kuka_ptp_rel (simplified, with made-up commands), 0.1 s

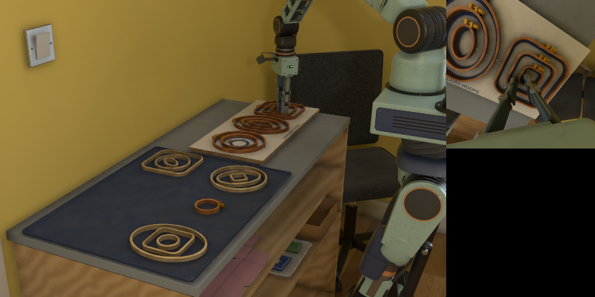R joints 32 61 -6 77 8 43 95, 512 -345 41, 0 0 -100, 70 -72 0, 20. Torso joints 433. Base. Camera -189 1521 693, 41 -83 -38, -89 -45 0

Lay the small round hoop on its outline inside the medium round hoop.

PTP_REL {A1 -0.03, A2 -0.35, A3 -0.04, A4 0.17, A5 0.01, A6 0.17, A7 0.00}
GRIP(26.9)
